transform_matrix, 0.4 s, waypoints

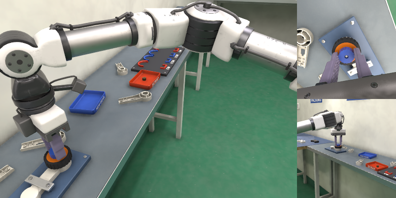R 857 50 66, 0 0 -100, -86 52 0, 29. Camera 585 346 424, 16 -81 -56, -99 -17 -3
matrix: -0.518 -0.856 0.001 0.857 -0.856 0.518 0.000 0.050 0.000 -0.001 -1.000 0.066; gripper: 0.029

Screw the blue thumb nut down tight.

matrix: -0.526 -0.850 0.002 0.857 -0.850 0.526 0.000 0.050 -0.001 -0.001 -1.000 0.066; gripper: 0.044
